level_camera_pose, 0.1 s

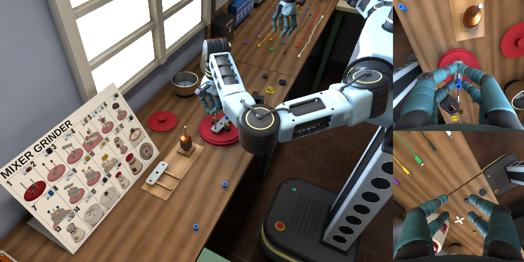R 382 613 1255, 0 100 0, 44 0 -90, 36, tips 19 -26 131, 19 26 131, -19 26 131, -19 -26 131. L 56 661 778, 0 100 0, -77 0 64, 0, tips 18 4 131, 19 -9 130, -19 -13 131, -19 13 131. Base. Camera 815, 0 70 71, 100 0 0
R595653564500600500544500410036t500500500i500500500m500500500r500500500 L514665445500600500423500564000t500500500i500500500m500500500r500500500 B500500500

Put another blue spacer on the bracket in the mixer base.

L514667445500600500423500564000t500498499i500503499m500506498r500494498
